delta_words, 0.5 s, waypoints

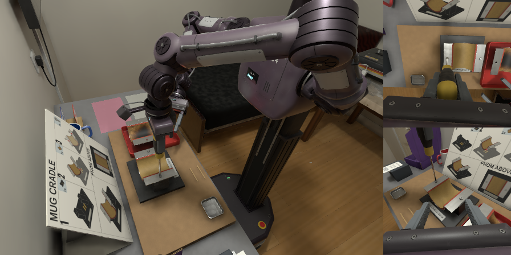R -55 565 624, -24 46 -85, -96 0 27, 70. L -60 476 446, 0 100 0, -38 0 92, 29. Base. Camera 735, 5 67 74, 100 -8 0

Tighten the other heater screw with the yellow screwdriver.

R right 0 tipaway 0 L left 1 down 3 cw 65 close 29 B500500500
